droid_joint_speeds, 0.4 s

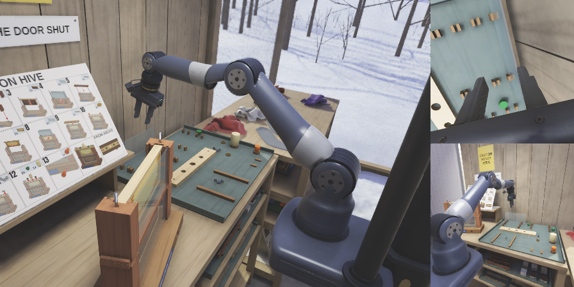R joints 5 61 27 1 77 -97, 759 -59 216, 26 0 -97, 97 3 26, 40. Torso joints 556. Base. Camera 80 783 639, 36 -83 -43, -89 -44 9

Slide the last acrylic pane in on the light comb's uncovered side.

[0.05, 0.42, -0.47, 0.03, 0.01, 0.01, 0.63, 0.000, 0.000, 0.000, 0.000]
